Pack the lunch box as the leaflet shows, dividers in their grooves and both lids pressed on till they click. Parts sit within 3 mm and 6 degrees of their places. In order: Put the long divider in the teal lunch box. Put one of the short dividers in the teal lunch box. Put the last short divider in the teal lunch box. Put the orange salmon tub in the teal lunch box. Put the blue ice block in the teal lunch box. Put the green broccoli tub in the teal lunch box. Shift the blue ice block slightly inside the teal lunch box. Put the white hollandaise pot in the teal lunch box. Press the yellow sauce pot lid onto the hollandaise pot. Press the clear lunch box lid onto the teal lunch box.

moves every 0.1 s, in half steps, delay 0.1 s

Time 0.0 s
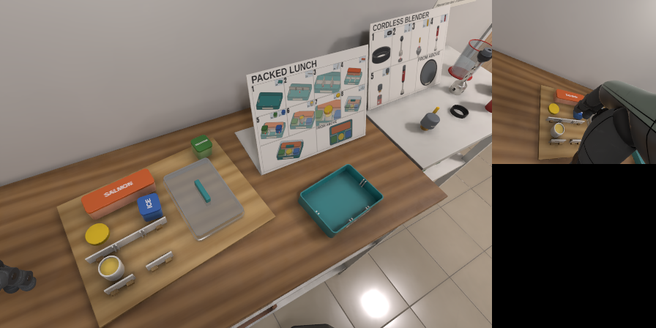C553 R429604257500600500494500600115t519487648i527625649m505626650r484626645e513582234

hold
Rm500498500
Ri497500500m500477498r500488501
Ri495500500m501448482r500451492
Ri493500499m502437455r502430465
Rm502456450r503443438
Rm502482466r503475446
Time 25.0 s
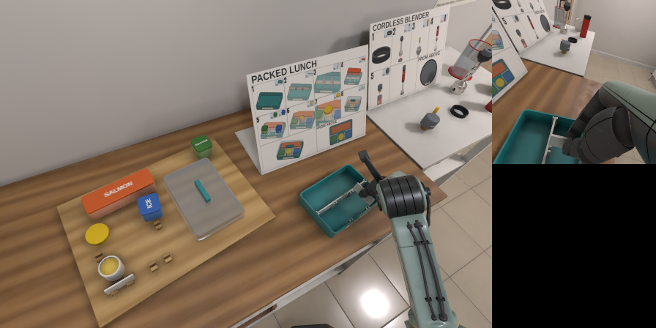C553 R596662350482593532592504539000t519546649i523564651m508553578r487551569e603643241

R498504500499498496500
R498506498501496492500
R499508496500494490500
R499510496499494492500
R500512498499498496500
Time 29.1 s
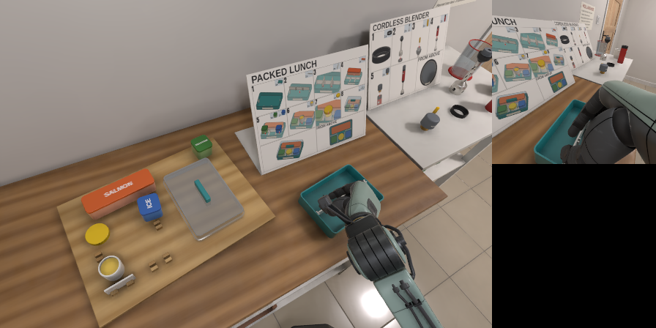C553 R559653336470586542569489571006t520538648i521574650m508553589r487549580e614642231

R399504463507468505500
R399502463505466505500
R399502465505466503500
R399502465502468502500
R399502465500468502500
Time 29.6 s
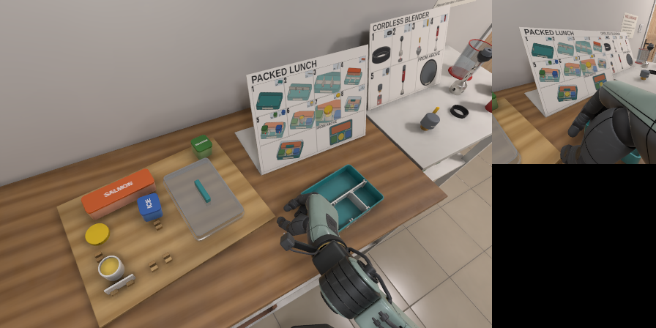C553 R531654325457583536546486588006t520538648i521574650m508553589r487549580e614642235

R399502465500468500500
R397502463498466498500
R397502465496466499500
R397502465495468497500
R397502465495468495500
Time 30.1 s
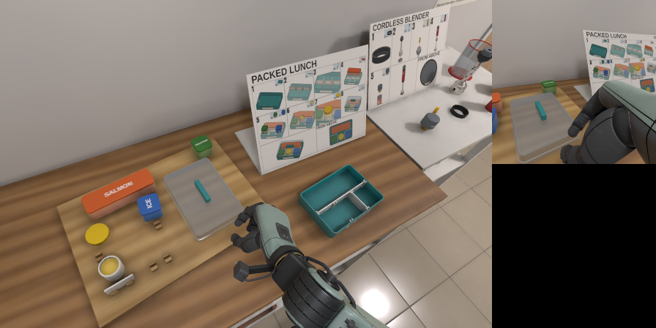C553 R502654315450584520518487598006t520538648i521574650m508553589r487549580e603643242

R398504467495468493500
R396504468495468491500
R396504466494468489500
R396504466494468487500
R398504467494470485500
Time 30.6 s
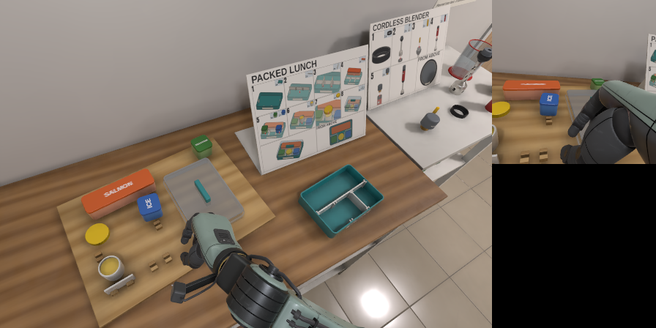C553 R474655304456590502487491599006t520538648i521574650m508553589r487549580e583641249

R402504469494472485500
R421502474496476486500
R445502482497482492500
R468502489497488496500
hold
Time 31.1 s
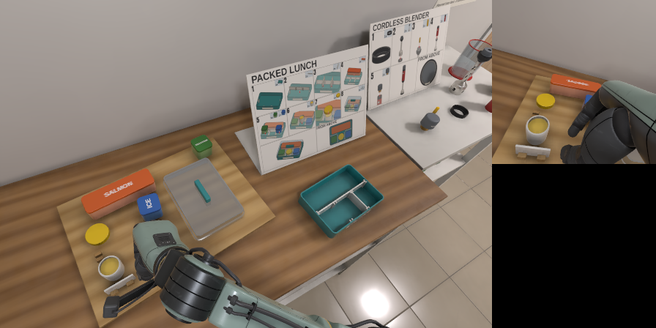C553 R456656298467594491468497595006t520538649i521574650m508553589r487549580e566636253

hold
hold
hold
R491510497t500502500i500498500
R481522493t500503500i500495499m500500499r500500499
